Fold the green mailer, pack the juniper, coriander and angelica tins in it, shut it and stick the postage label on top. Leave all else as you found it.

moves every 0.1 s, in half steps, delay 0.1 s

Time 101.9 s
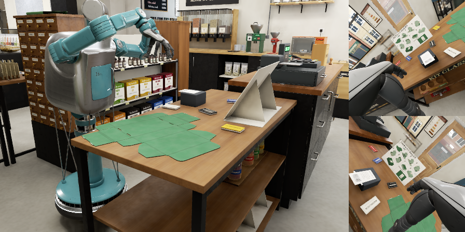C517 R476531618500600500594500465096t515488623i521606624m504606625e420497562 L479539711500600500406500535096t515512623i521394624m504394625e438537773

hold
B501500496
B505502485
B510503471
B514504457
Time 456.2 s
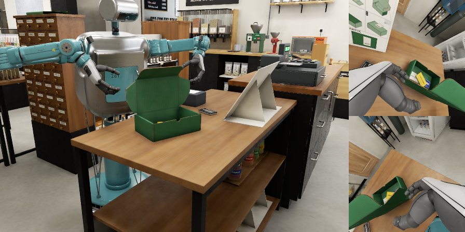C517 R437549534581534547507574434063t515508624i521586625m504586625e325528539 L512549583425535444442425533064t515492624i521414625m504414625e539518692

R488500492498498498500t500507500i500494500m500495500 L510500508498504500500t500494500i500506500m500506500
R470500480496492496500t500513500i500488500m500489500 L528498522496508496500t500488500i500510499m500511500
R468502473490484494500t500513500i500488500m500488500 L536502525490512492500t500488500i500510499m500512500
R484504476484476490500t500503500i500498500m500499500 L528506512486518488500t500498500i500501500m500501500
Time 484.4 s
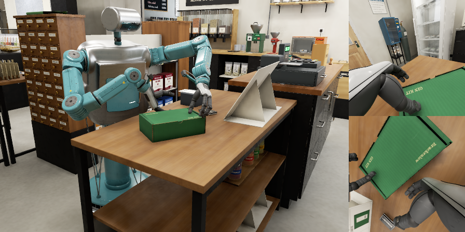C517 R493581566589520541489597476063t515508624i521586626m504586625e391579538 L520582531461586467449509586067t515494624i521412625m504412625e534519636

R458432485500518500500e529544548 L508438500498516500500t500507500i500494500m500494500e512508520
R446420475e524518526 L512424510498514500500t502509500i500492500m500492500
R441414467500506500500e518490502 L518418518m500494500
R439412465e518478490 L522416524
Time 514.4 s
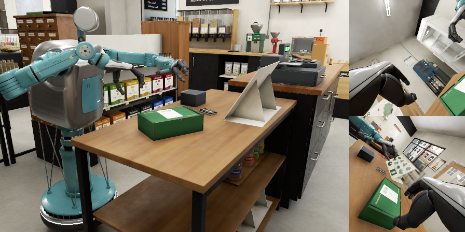C517 R454555523533594508591466524062t515508624i521585626m504585626e353545493 L510553586535559427475581553015t515474624i515432625m507457574e461544701

R502502498500500500500
hold
hold
hold
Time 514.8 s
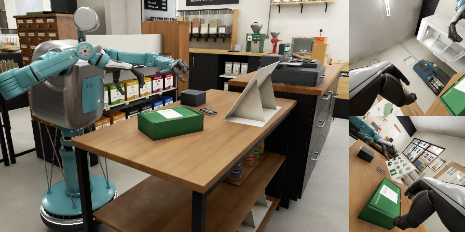C517 R454555523533594509591466524062t515508624i521585626m504585626e353545493 L510553586535559427475581553015t515474624i515432625m507457574e461544701

R478462500t500496501i500505500m500505500 L518488528t500506500i500494500
R460428497t500490501i500511500m500511500 L535474557t500512500i500488500
R466440499t500491500 L543466573t500516500i500484500
R488478500 L543470571t500518500i500483500
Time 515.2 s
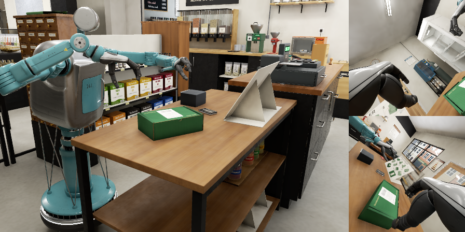C517 R449545523533594508591466524077t515501625i521593626m504593626e350541493 L515550594535559427475581553027t515482624i515424625m506457574e460543705

L545470569
L541470565
L525480542
L510492516
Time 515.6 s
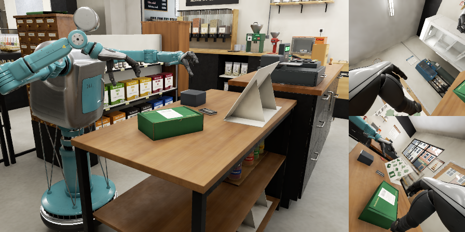C517 R449544523533594509591466524082t515498624i521596626m504596626e350540493 L523544607535559427475581553049t515497624i515410625m506457574e458540712

hold
hold
hold
hold
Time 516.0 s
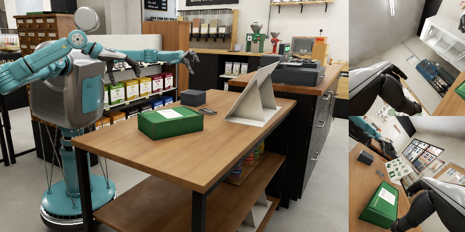C517 R449545523533594509591466524082t515498624i521596626m504596626e350540493 L524543608535559427475581553049t515497624i515410625m506457574e458539712

hold
hold
hold
hold
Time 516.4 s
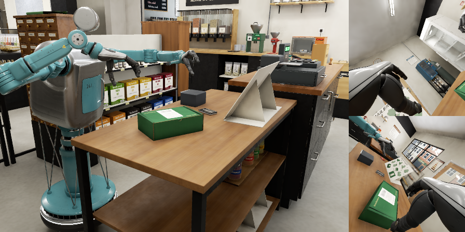C517 R449545523533594509591466524082t515498624i521596626m504596626e350540493 L524543608535559427475581553049t515497624i515410625m506457574e458539712

hold
hold
hold
hold
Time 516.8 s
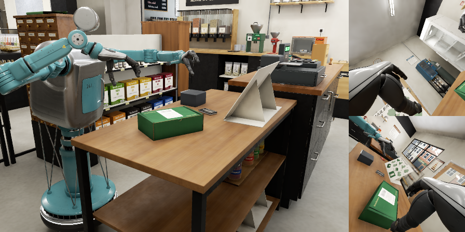C517 R449545523533594509591466524082t515498624i521596626m504596626e350540493 L524543608535559427475581553049t515497624i515410625m506457574e458539712

done
